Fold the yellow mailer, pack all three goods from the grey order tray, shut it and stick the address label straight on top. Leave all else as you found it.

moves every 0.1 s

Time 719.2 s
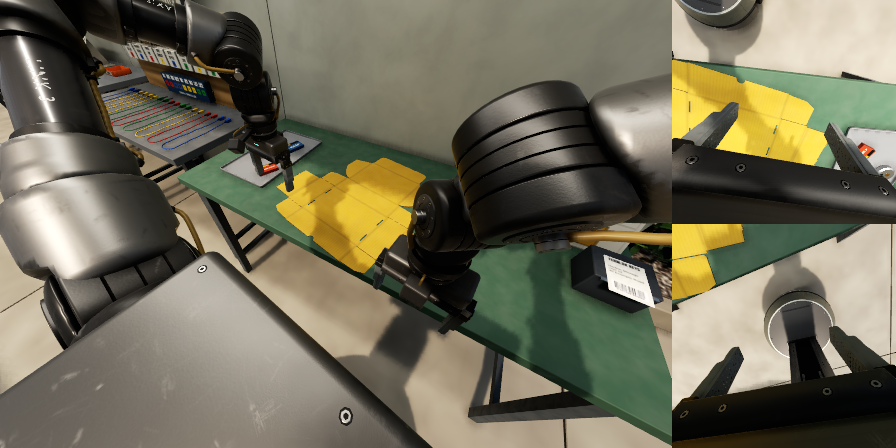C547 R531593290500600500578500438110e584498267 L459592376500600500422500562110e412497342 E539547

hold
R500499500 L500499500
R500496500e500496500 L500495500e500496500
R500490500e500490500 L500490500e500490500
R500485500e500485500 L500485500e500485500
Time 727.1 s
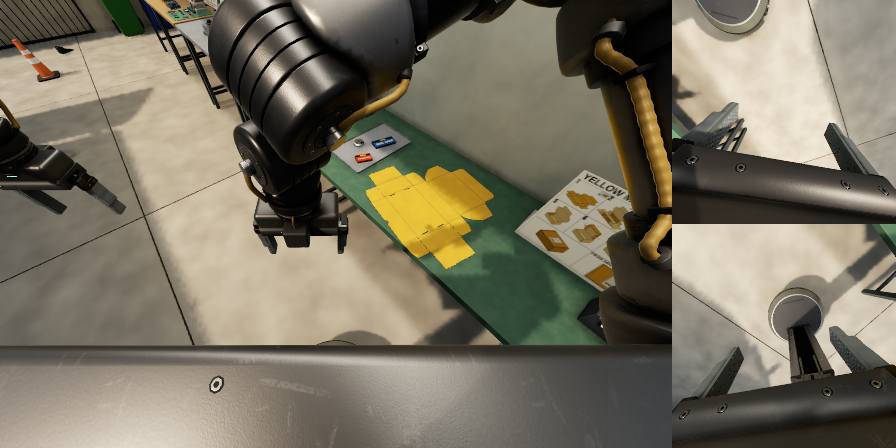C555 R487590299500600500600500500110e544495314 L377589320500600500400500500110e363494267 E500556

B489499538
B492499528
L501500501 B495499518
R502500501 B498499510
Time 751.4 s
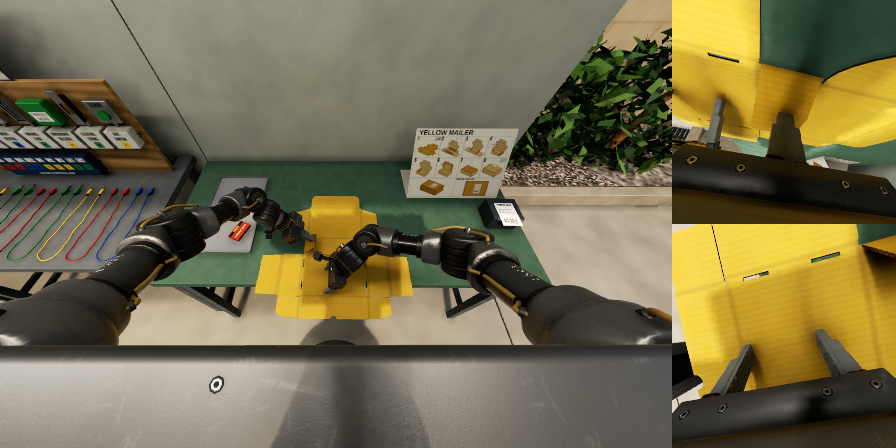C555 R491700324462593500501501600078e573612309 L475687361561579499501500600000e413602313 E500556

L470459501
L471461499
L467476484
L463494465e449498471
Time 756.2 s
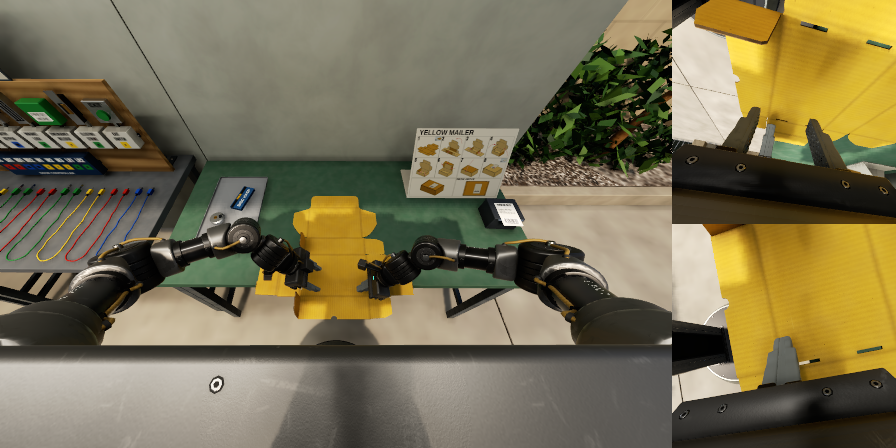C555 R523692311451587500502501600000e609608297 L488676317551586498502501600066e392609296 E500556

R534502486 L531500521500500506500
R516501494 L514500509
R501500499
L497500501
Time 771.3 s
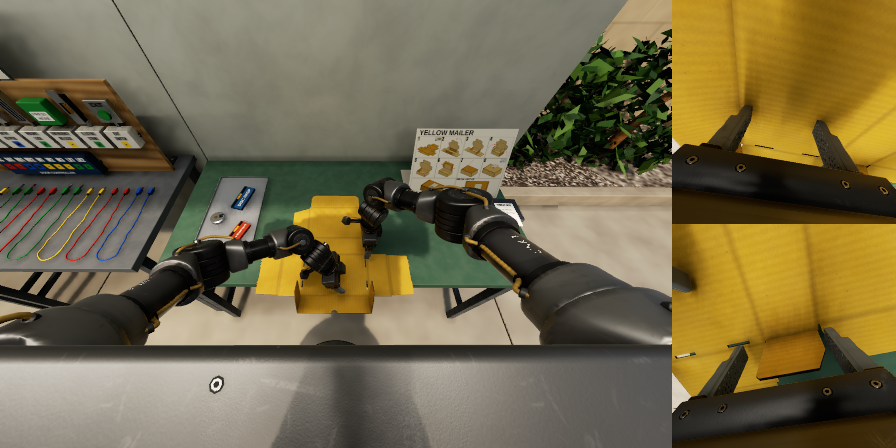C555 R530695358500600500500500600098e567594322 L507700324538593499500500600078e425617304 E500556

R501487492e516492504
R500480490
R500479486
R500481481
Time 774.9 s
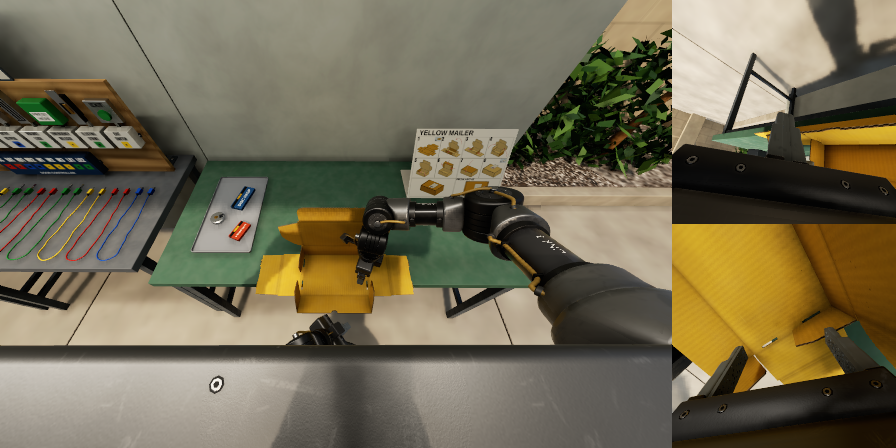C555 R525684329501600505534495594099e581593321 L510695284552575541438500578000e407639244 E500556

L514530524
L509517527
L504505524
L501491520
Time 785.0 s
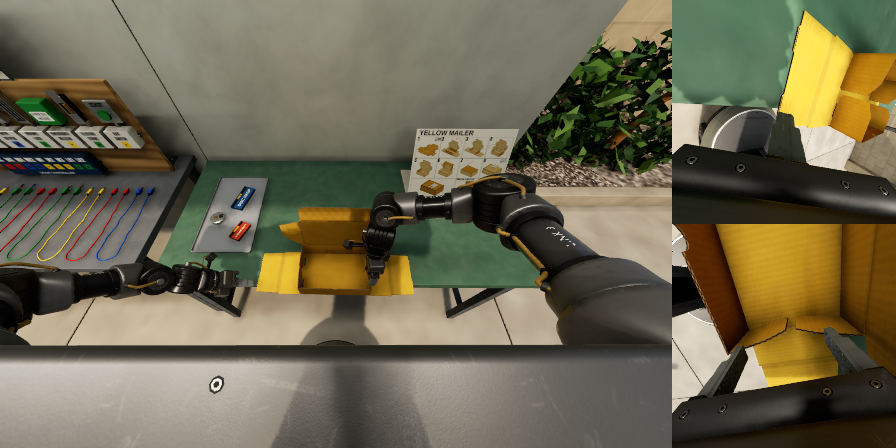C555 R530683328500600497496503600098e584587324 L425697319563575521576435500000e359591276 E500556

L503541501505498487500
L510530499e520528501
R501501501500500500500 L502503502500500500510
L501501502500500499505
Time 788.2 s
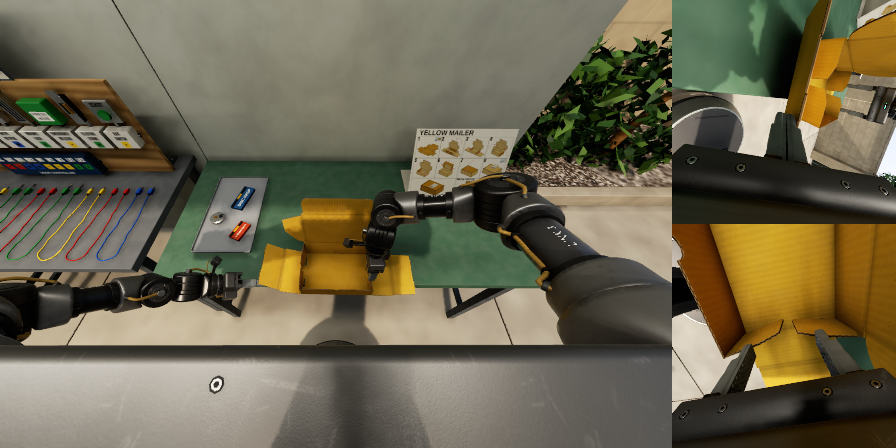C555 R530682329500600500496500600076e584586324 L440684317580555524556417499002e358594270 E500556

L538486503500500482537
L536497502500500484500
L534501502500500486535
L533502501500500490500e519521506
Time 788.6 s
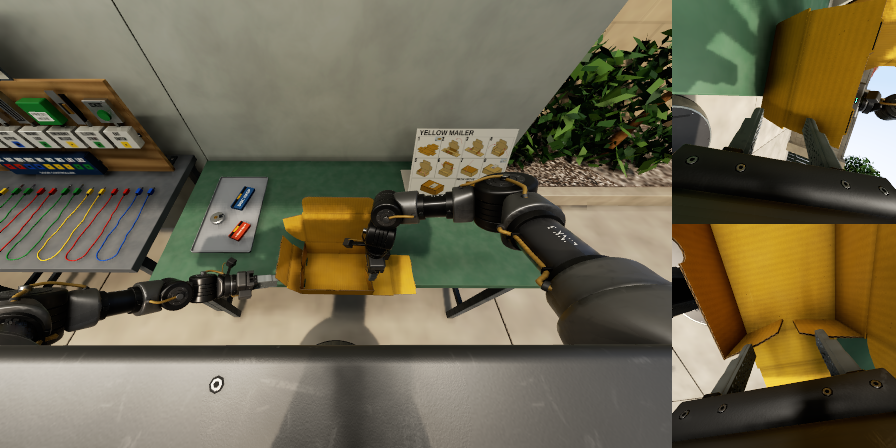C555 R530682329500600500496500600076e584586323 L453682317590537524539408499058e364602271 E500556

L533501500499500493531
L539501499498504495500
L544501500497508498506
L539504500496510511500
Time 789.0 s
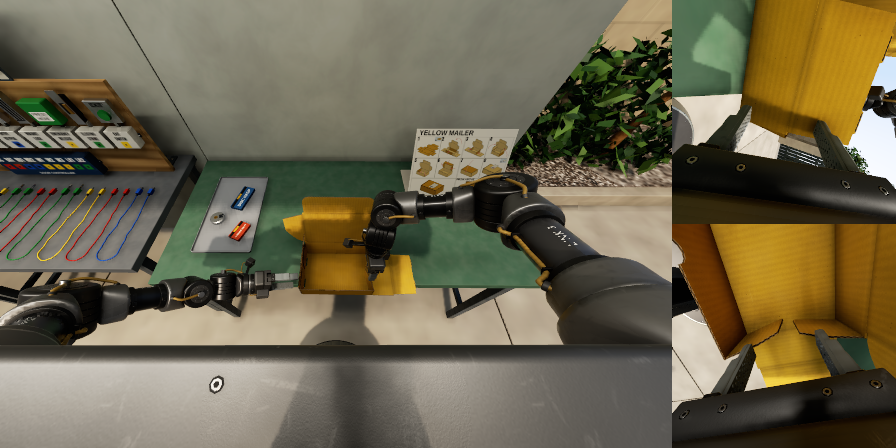C555 R530682329500600500496500600076e584586324 L468683317593533517534406499079e372608276 E500556

L525508501496509526491
L513512500496508535500
L506516499495507536488
L503519498495506536500e526484544
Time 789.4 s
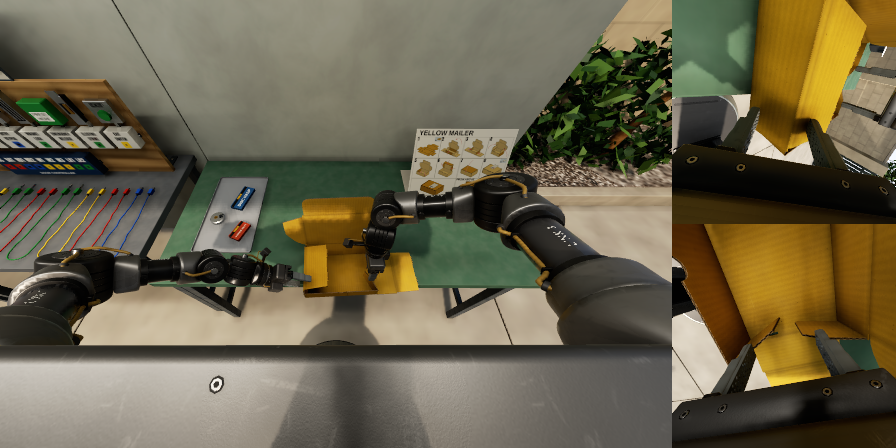C555 R530682329500600500496500600076e584586324 L473686317573568506568427499060e376602290 E500556

L499521499495505537487e536487547
L497523499496503542500e554490553
R501503501499500500500 L494529499496502547488
R501502502 L495521502499501544500
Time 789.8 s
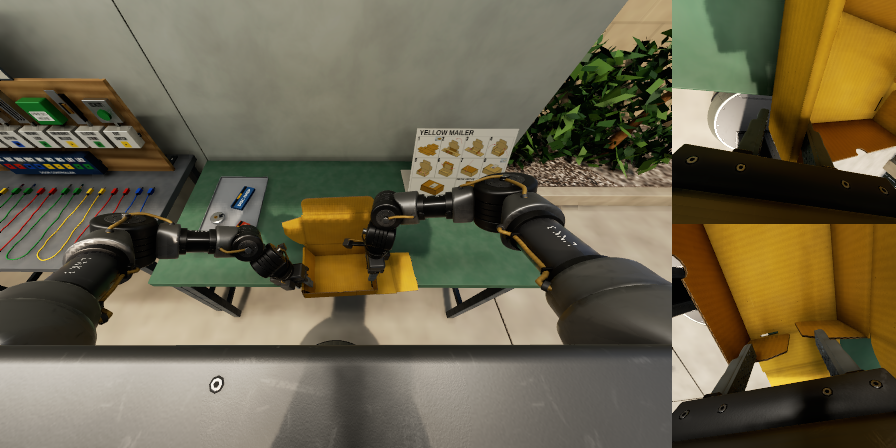C555 R530682329500600500496500600075e584586323 L473693316531595499595469499039e394598308 E500556

L492517503501501538500
L494512502501500526500
L496507501501500515487
L494504501500500507500
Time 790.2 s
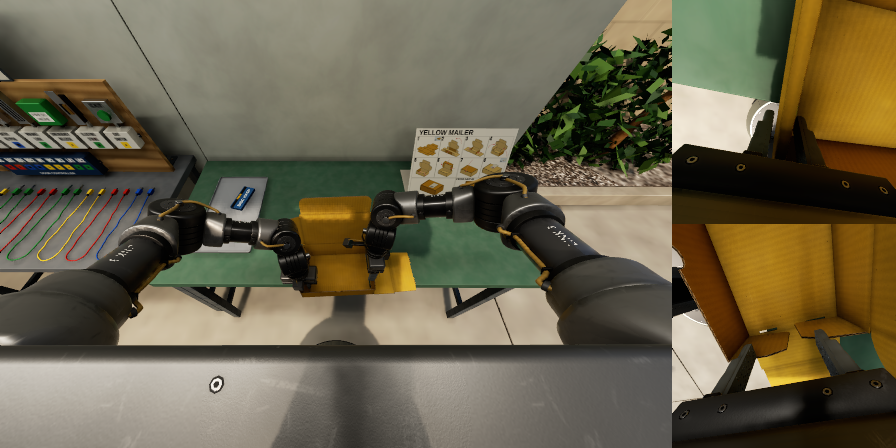C555 R529682329499600500496500600076e584586324 L472697317502600500600498498026e415598317 E500556

L492503500500500503488
L490501500
L491500500500500501492
L493499500500500501492
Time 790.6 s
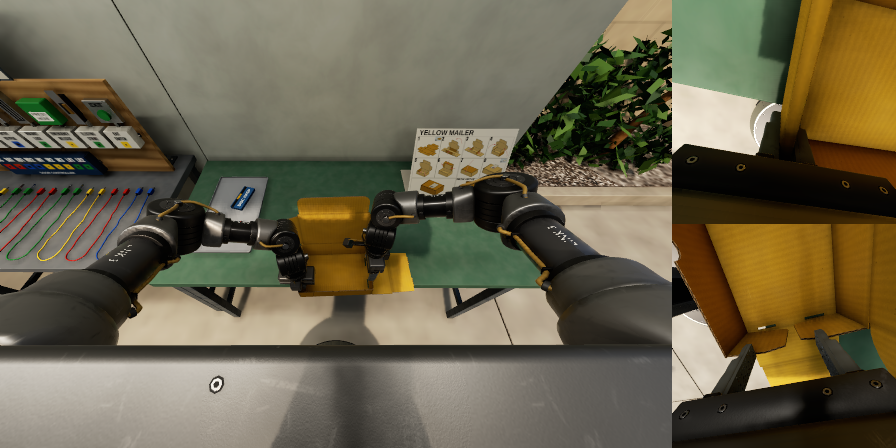C555 R530682329500600500496500600076e584586324 L469697317500600500600500499010e415598317 E500556

L496499499500501501495
L498499499500501500495
L499500499499501500495
hold
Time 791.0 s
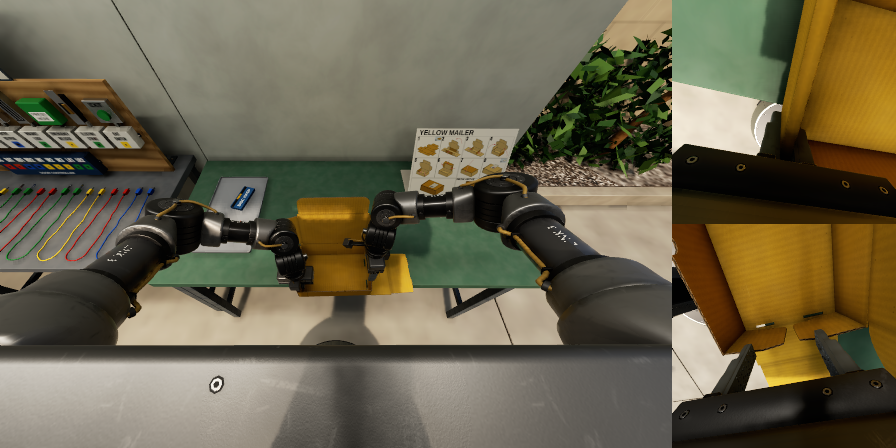C555 R530682329500600500496500600076e584586323 L468697317500600500600500500009e415598317 E500556

hold
hold
L500502499500502500507
L500505499
L500507499
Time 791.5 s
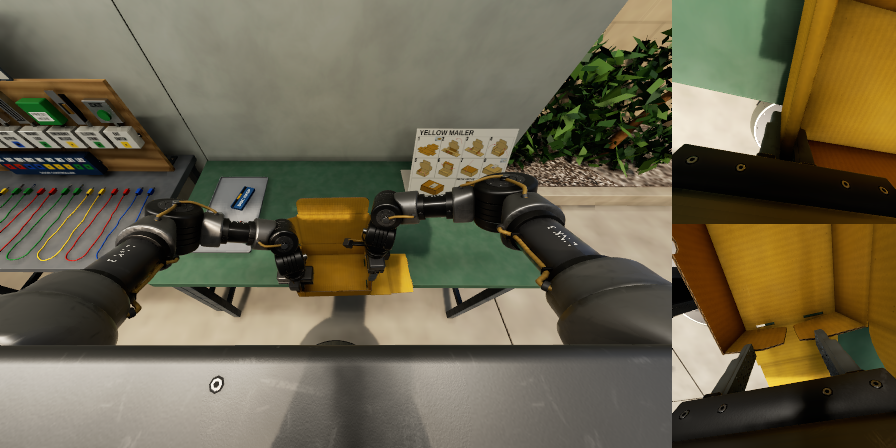C555 R530682329500600500496500600076e584586324 L468697318500600500600500499010e415598317 E500556

L500508499
L500508499499501500507
hold
hold
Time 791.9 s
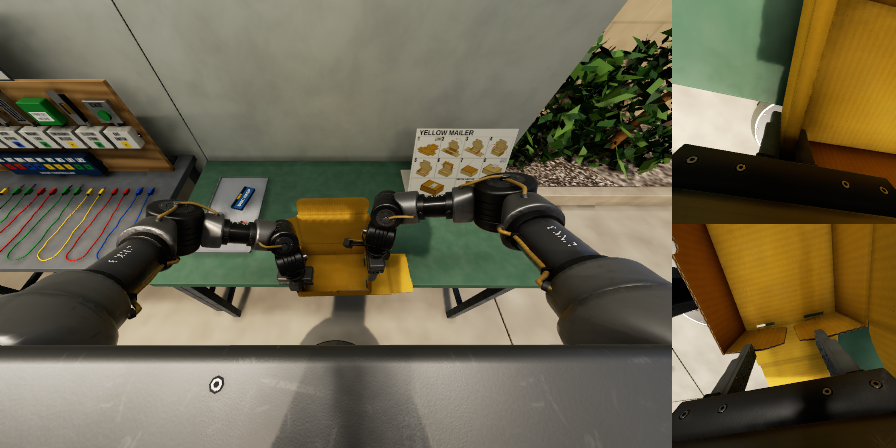C555 R530682329500600500496500600076e584586324 L468698317500600500600500499010e415598316 E500556

hold
L500504499500500500512
hold
hold
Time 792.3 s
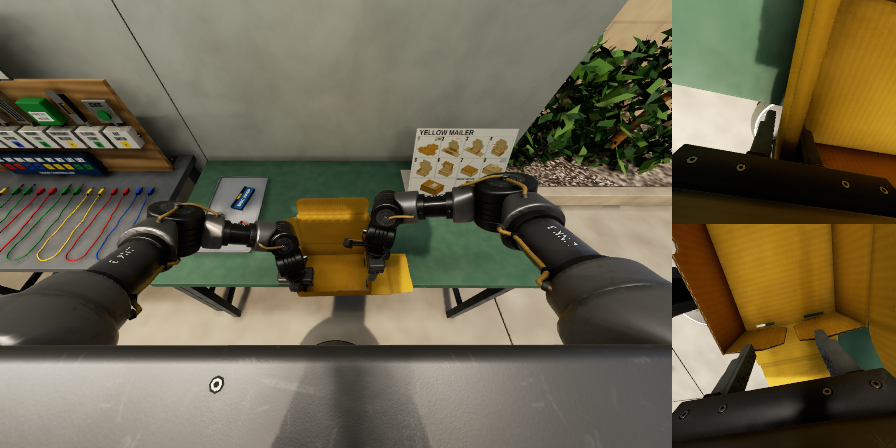C555 R530682329500600500496500600076e584586324 L468699317500600500600500499022e415599316 E500556

hold
L500485501
L500470502
L500460509504499496500
L499462516508498493500
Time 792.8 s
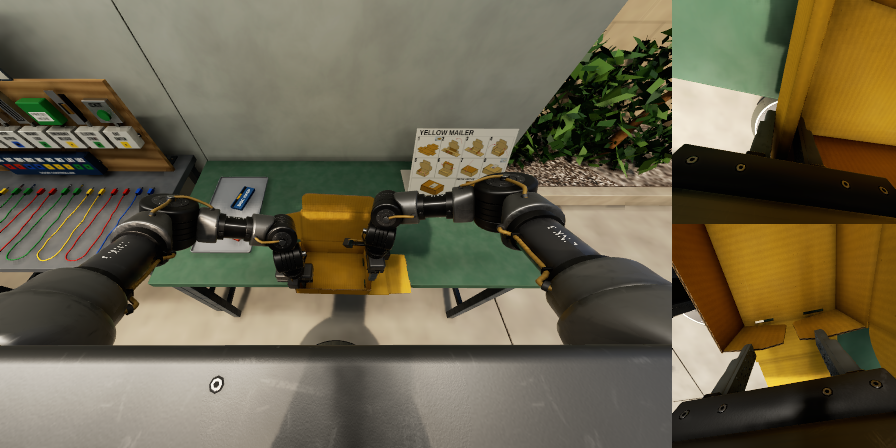C555 R530682329500600500497500600076e584586323 L468691318501600501600499499023e412594318 E500556

L499464523512497489500
L499467526512496489490e466481497
R499500500 L499477524509497491490e475485497
R500499499 L502488520505498494490
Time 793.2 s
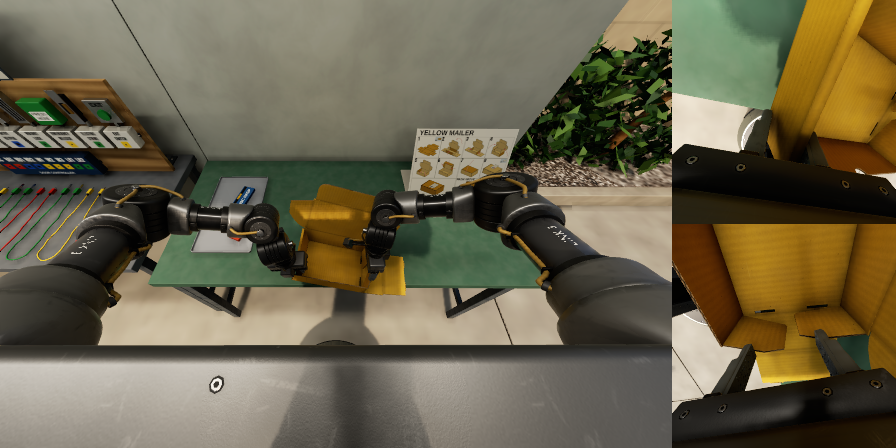C555 R530682329500600500497500600076e585586323 L467679326511598515599489501031e403588318 E500556

L504497512502499495490
L504502505501499495490
L503505501501499495490
L502506499
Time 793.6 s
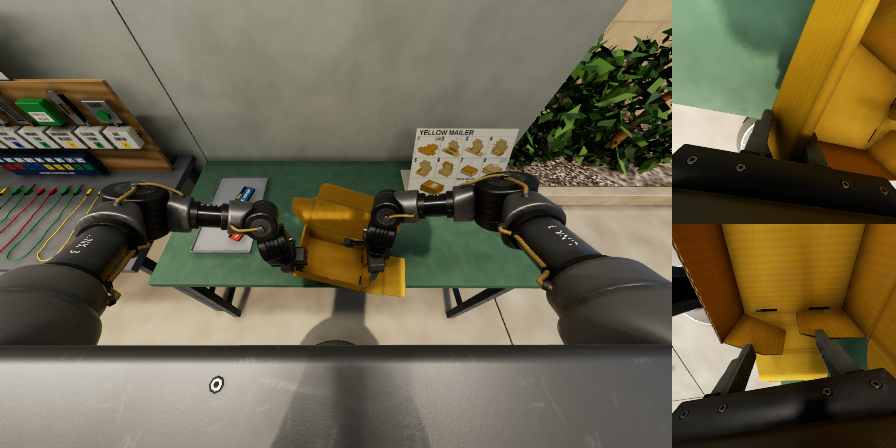C555 R530681329500600499497501600076e584586323 L467680329510598517599489501030e402587318 E500556

L503506499500499495500
L503506499
L503506500500499495490
L502505500
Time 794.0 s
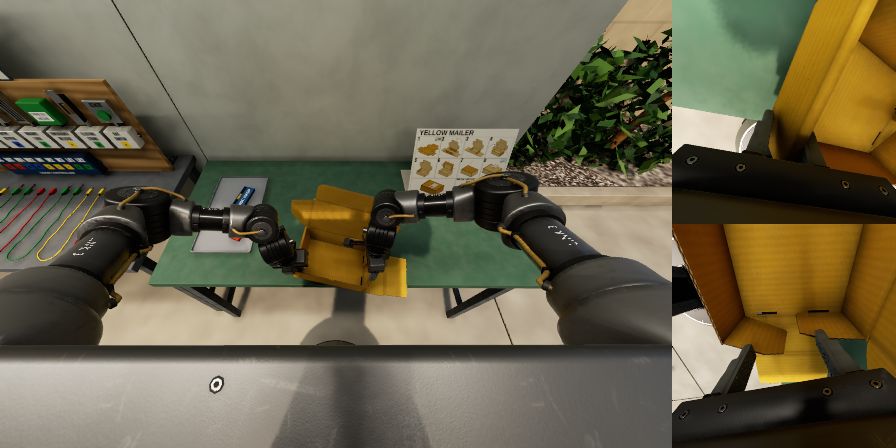C555 R530681329500600499496501600076e584586323 L467683329511598517599489501027e403589317 E500556

L502500499
L501496499
hold
L502496500
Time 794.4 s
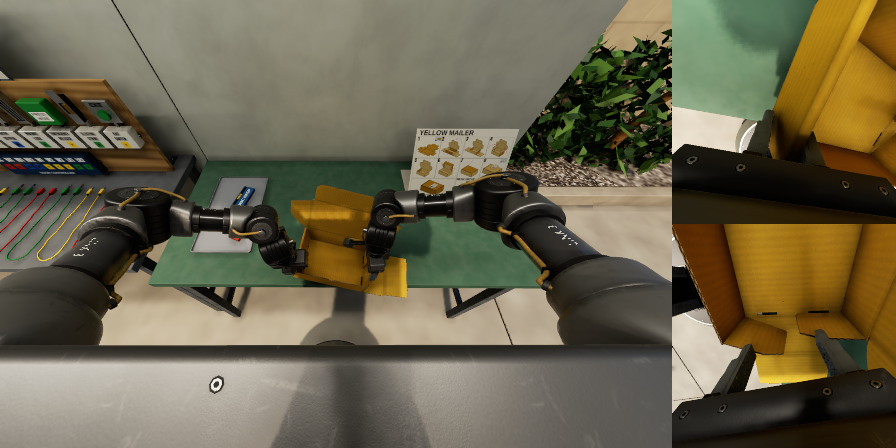C555 R530681329500600499496501600076e584586324 L467683329511598517599489501027e403589317 E500556

hold
R499502500
hold
L501502497500499497500
R497502499 L500508492500500499500
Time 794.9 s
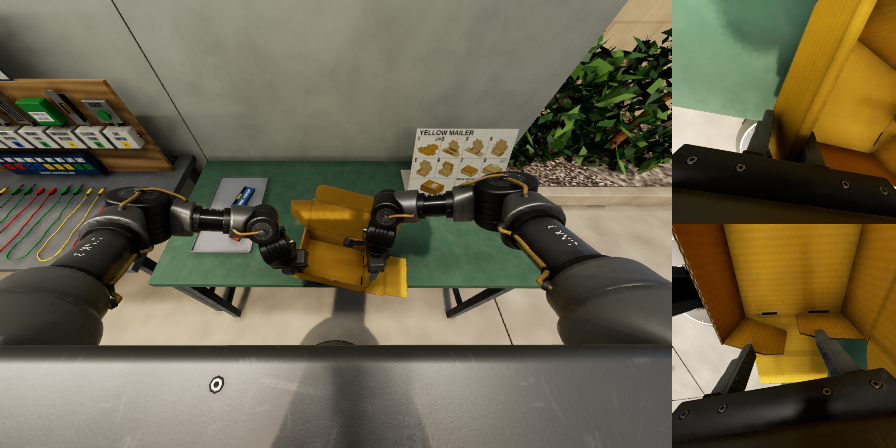C555 R530681329500600499496501600076e584586324 L467684329510598517599489501026e403590317 E500556

R496501499 L498514488500500501500
R496501500 L497517486501501503490
R496500500 L496518487501501504490
R496500500 L496518486501501505490
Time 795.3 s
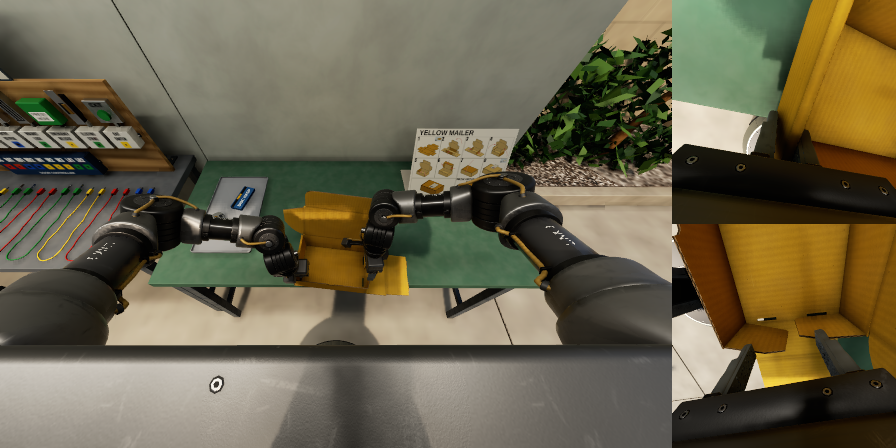C555 R528681329500600499496501600076e583586324 L466690324504598517600496500015e406594316 E500556

R496500500 L496515488500501504492
R497500500 L497511491501500503493
R497500500 L498509495500500501494
R497500500 L499508497500500500495
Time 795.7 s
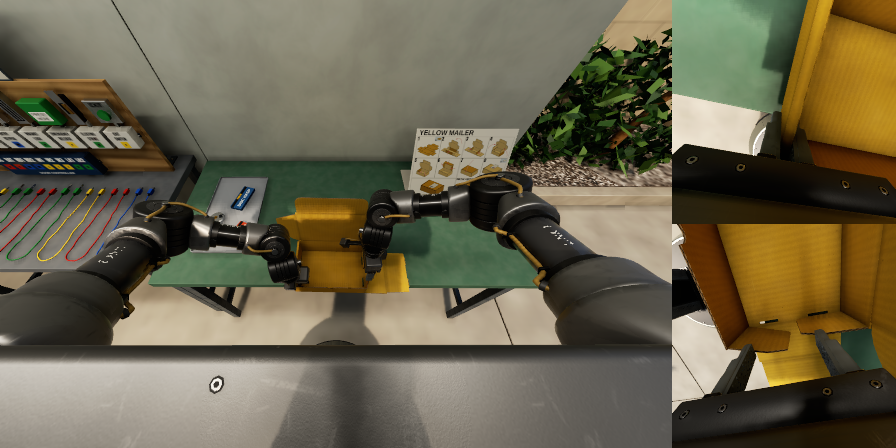C555 R527682329500600499496501600076e582586324 L465695321499598517600501499009e409597315 E500556

R497494500 L500507499500500499500
R498483500
R498475497500500500479e501480508
R496472491e498473511
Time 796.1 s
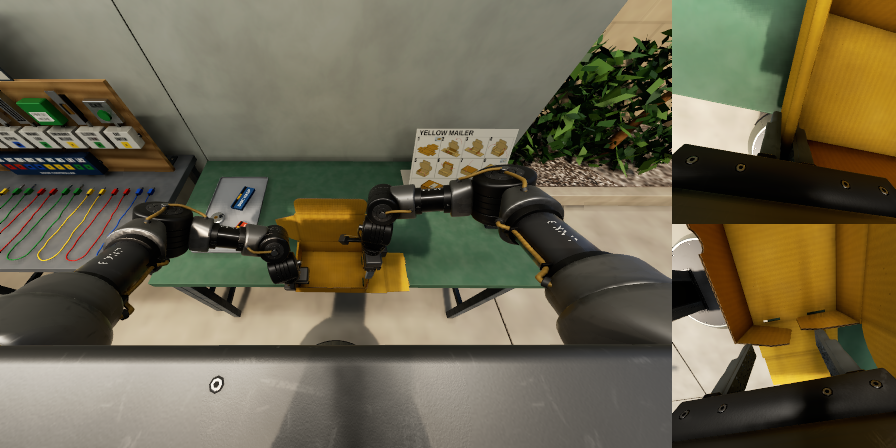C555 R526675328499600499497501600071e582583325 L465695321500598518600500499008e409598315 E500556

R490475484498504503460e499479508
R480480482495512508460 L499502500
R471485484492520514460 L499502497
R466490487491524516465 L499502491
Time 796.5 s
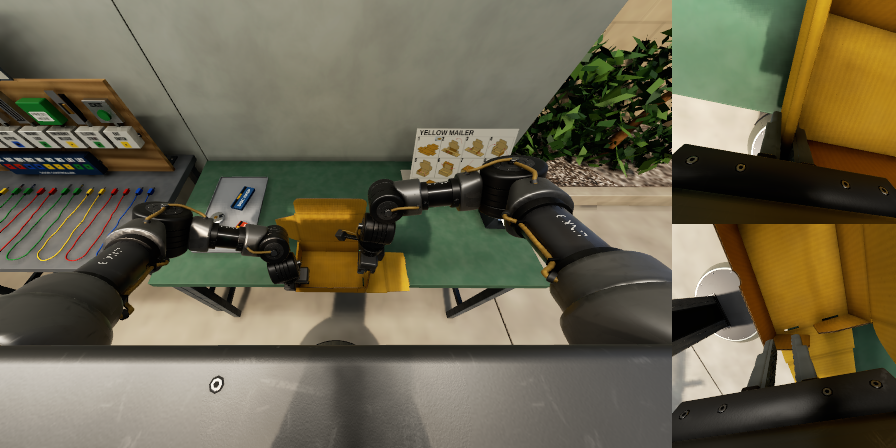C555 R518668322487599494513508599013e583578327 L465695321500598518600500499008e409598315 E500556

R463494491490525517500 L499502486
R461497496490524517500 L500502483
R462499502491524517500 L499502486
R463501508491524517500 L500503491
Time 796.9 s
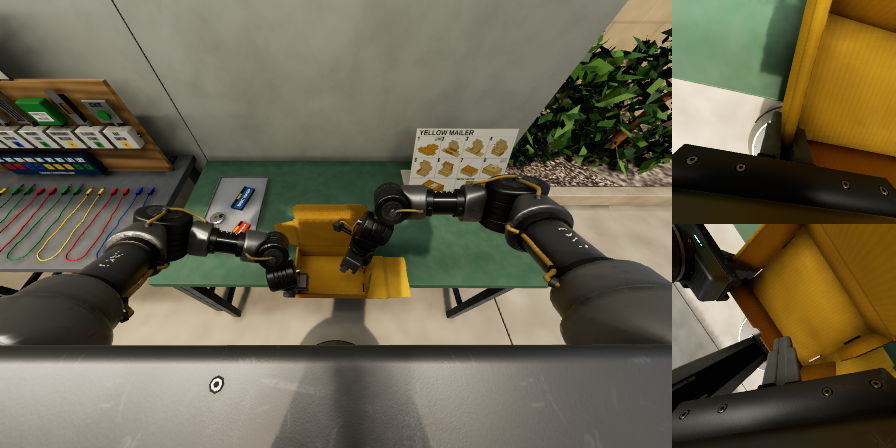C555 R504666321464593490540525588000e588586323 L465695316500598518600500499008e409600314 E500556

R464502512491525517500 L500504497
R464503514491525517500
R464503514491524517500e503526484
R464503515491524517500
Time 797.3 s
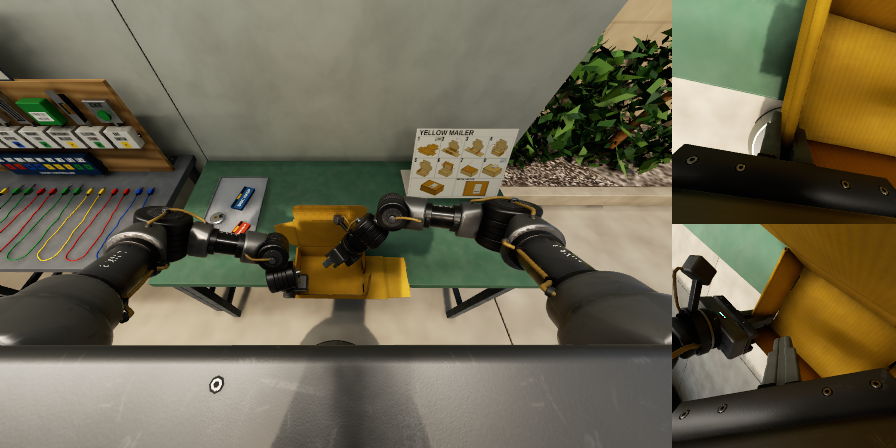C555 R490667326442581495558546568000e589596317 L465695316500598519600500499008e408600313 E500556

R465502516492524517500
R465503516492525517500
R466504516492525517500
R466506516491525517500
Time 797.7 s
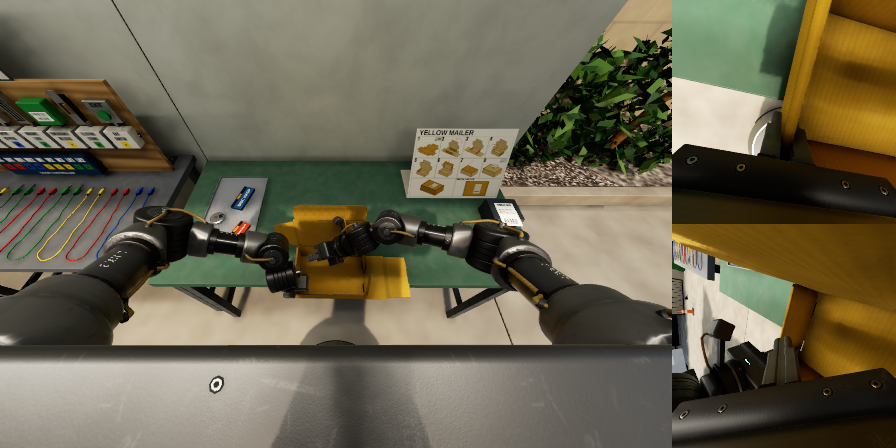C555 R477668332426567507563565542000e587608309 L465695315500598519600500499008e408600313 E500556

R468509516492522515500
R470513514495516511500
R475514512497510507500
R481513508
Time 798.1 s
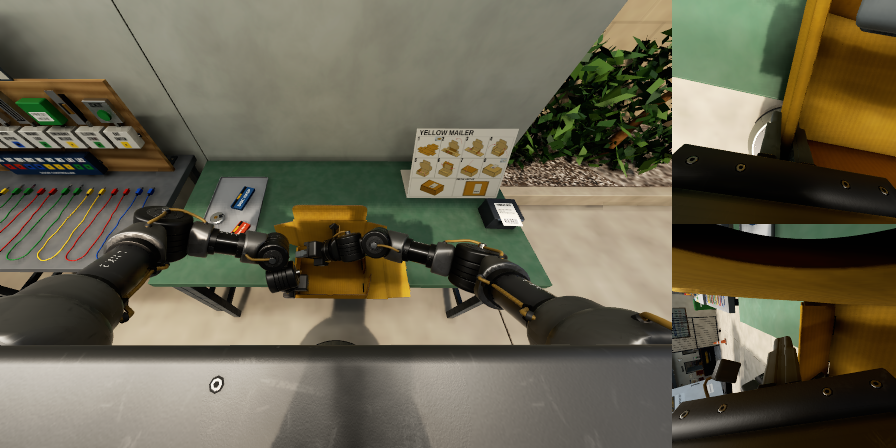C555 R466673337420557518560576524000e580618302 L465695316500598519600500500008e409600313 E500556

R489508505
R495504502
hold
hold
hold
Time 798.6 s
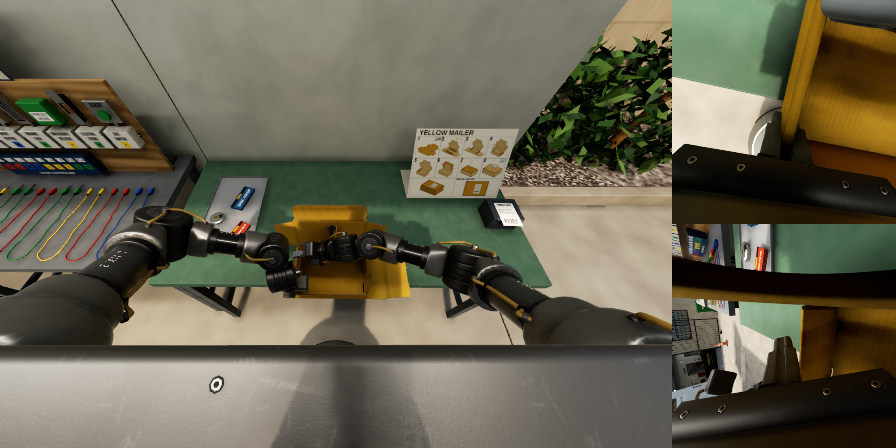C555 R464674337420557518560576524000e576619301 L465695316500598519600500499008e409600313 E500556

hold
R499506502501501500500 L499504499499500500508
R499511502e495501499
R499513501501500499500
R499509501
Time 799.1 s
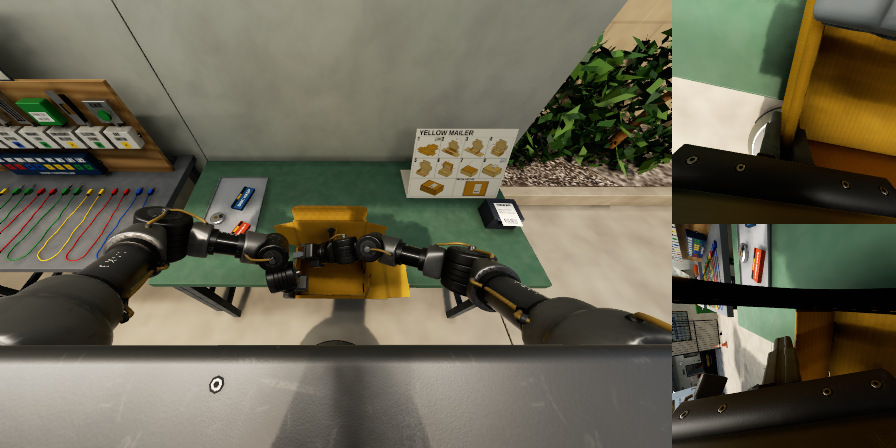C555 R464677338420557519560576525000e575619301 L465696315500598519600500499009e408600313 E500556

R499506501
R500506500
R500507500
R500508499
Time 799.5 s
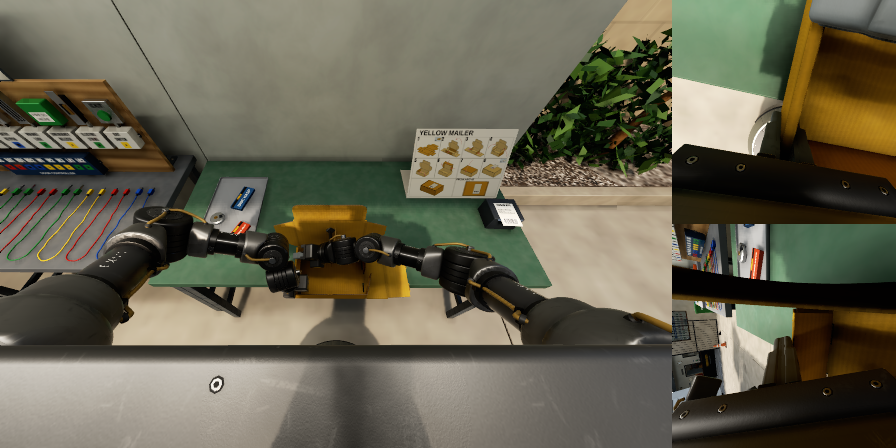C555 R464679338420557520560576525000e574620300 L465696315500598518600500500009e408600313 E500556

R500509498
R500510498
hold
R500510498
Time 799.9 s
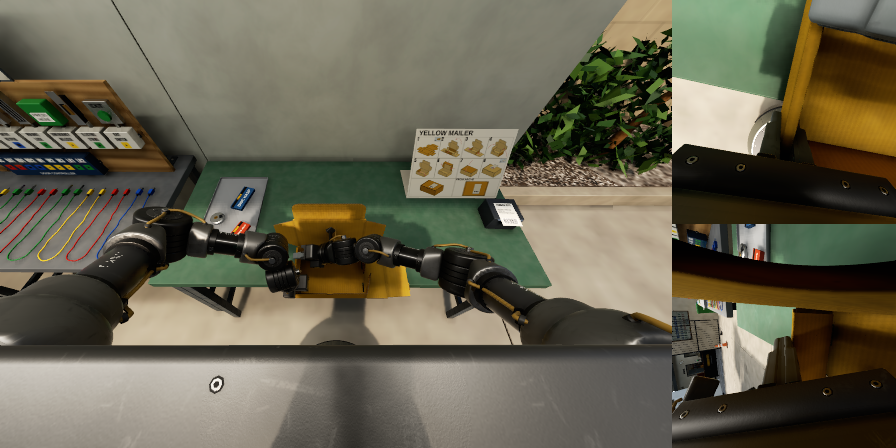C555 R463679339420556520560576525000e573620300 L464696316500598518600500500009e408600313 E500556

L500503499
hold
hold
L500506499499501500513
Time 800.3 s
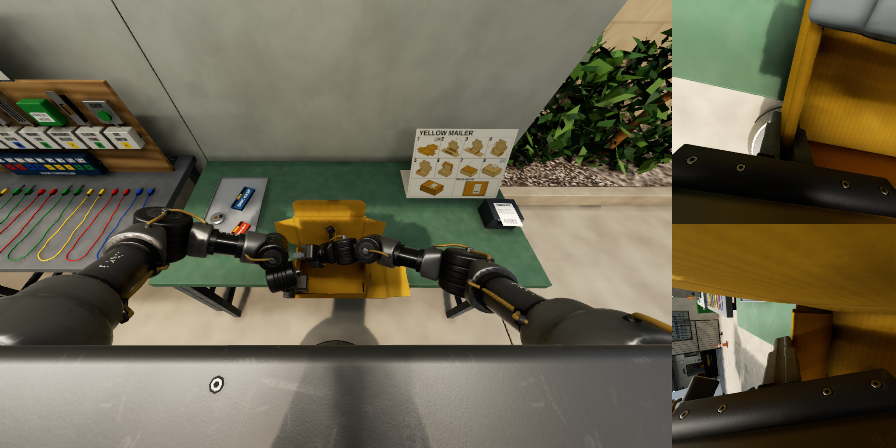C555 R464679339420556520559576525000e574620300 L464696316500598519600500500009e408600313 E500556

hold
L499505499
L499503500
hold
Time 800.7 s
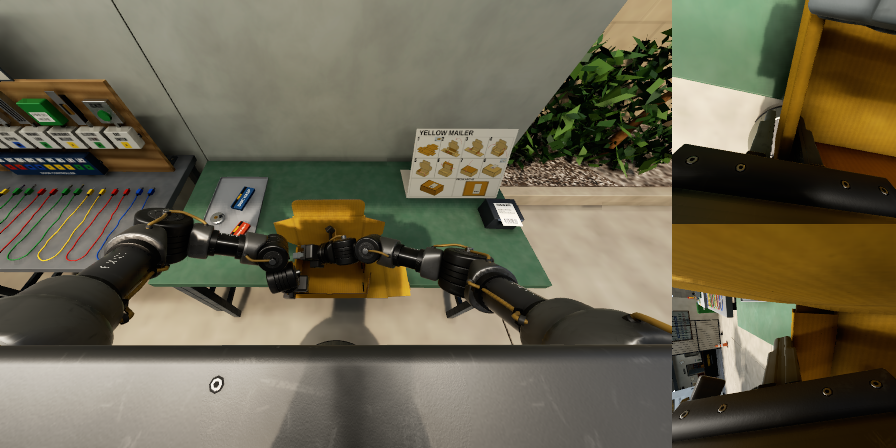C555 R463679339420556520559576525000e573620300 L465697315500598518600500499022e408601313 E500556

R501509498499500498500
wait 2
R501506498
R501503498
R501499498
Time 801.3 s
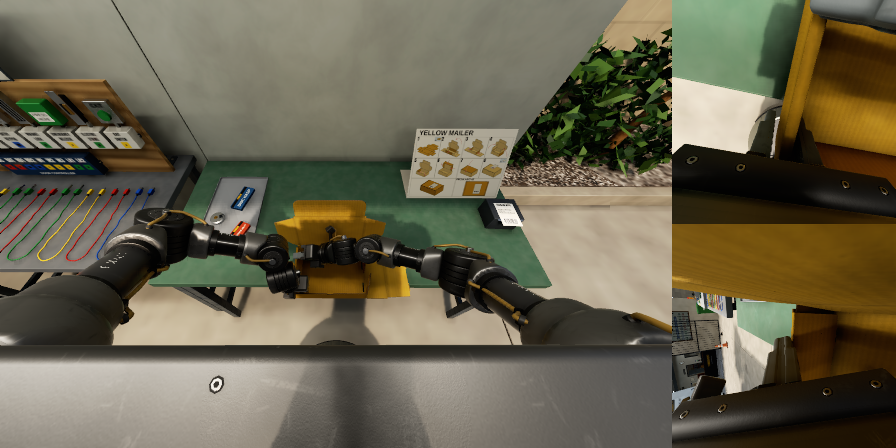C555 R464679338420556520560576525000e574620300 L465697315500598518600500499022e408601313 E500556

R501497498
R501497498
hold
hold
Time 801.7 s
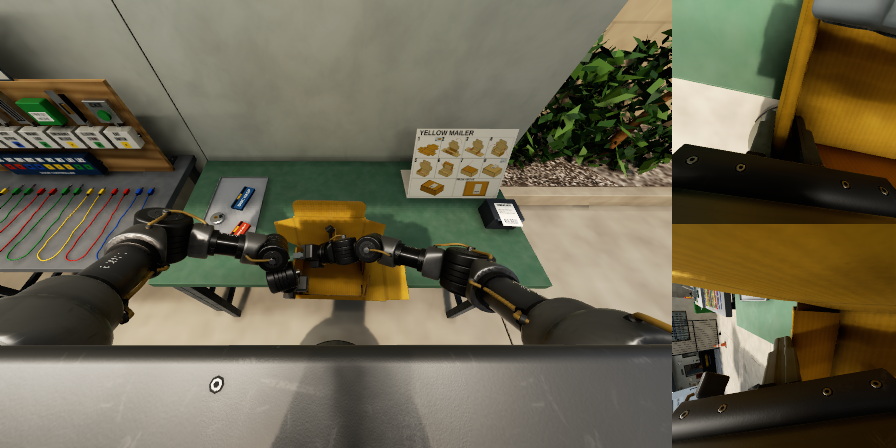C555 R464678338420557519561576525000e574620300 L465697315500598518600500499022e408601313 E500556

hold
R506491496
R513482491501499499500
R521479486503493495500
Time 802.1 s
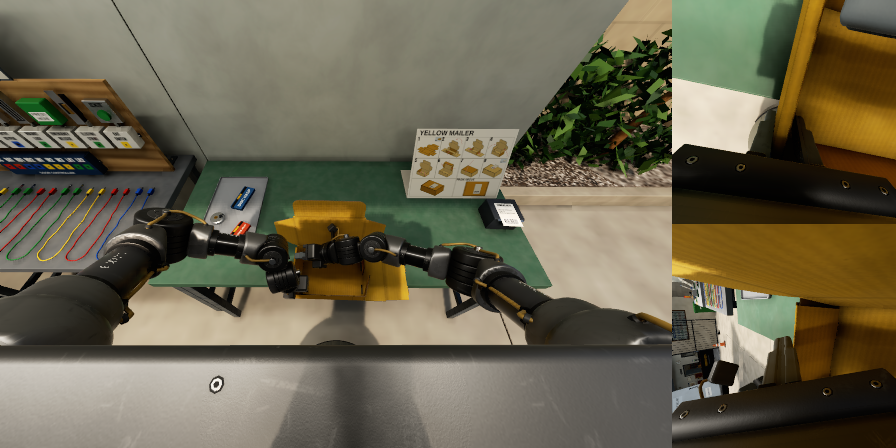C555 R467674335421558519561575526000e578619300 L465697315501598518600500499022e409601312 E500556

R525484485505485490500
R528491485507479486500e517469527
R531495485508476484500
R533498486509475484500
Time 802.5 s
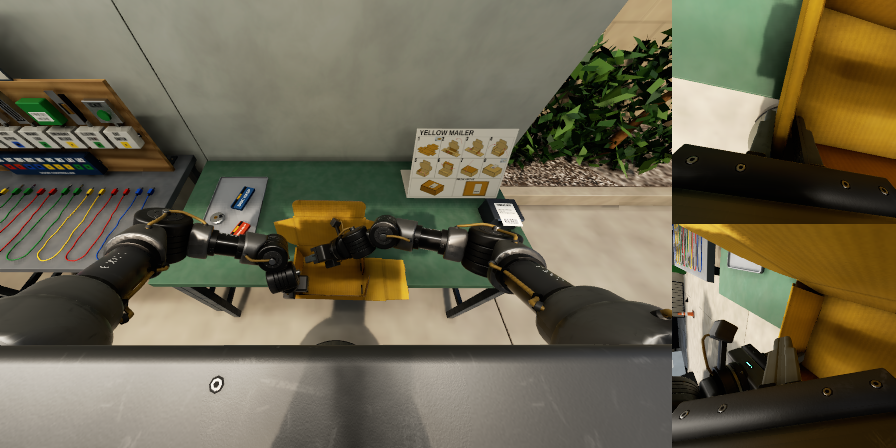C555 R478670330429570506563560549000e585610308 L465697315501598518600500499022e408601312 E500556

R534498486509475483500
R535499486509475483500
R534498486509475483500
R535499487508475483500
